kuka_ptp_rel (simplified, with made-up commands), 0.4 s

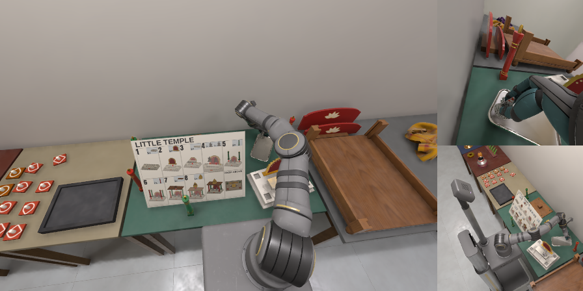R joints 29 77 58 58 -95 91 160, 604 -154 49, 35 -18 -92, -59 -81 -7, 8, tips 12 27 104, 18 46 106, 4 49 105. Torso joints 505. Base. Camera 16 150 712, 62 -7 -78, -12 -99 0

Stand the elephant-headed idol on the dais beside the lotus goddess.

PTP_REL {A1 8.02, A2 -6.64, A3 1.86, A4 10.19, A5 0.36, A6 -4.89, A7 -9.42}
GRIP(0.0)
